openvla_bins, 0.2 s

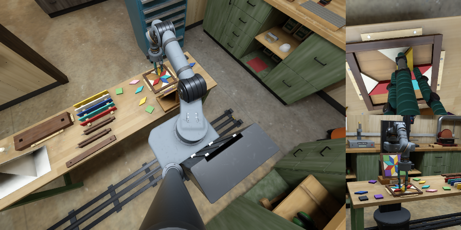R -126 -385 1000, -1 37 93, 35 -87 34, 45. Base. Camera 839, 0 -36 -93

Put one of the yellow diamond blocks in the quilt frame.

129 130 129 128 128 128 76 128 128 128
